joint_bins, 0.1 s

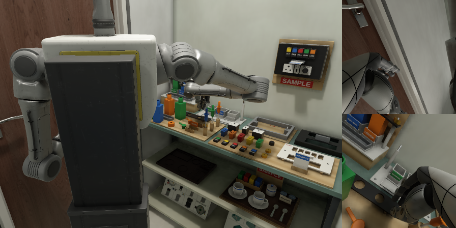R joints 25 66 -48 120 22 -87 98, 574 -411 109, 3 -1 -100, 76 -65 3, 11, tips 16 37 135, 25 64 136, 7 64 136, -11 43 71. L joints -6 9 -18 136 -129 -96 -123, 204 317 441, -28 33 90, 0 -94 35, 104, tips 9 10 133, 25 -112 135, 6 -113 135, -11 -113 131. Torso joints 801. Base. Camera -701 -161 612, 92 -5 -39, -6 -100 0

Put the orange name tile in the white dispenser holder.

122 129 127 140 124 122 134 25 128 128 128 128 128 128 128 128 128 128 128 128 128 128 128 128 128 128 128 255 128 128 128 128 128 128 128 128 128 128 128 128 128 128 128 128
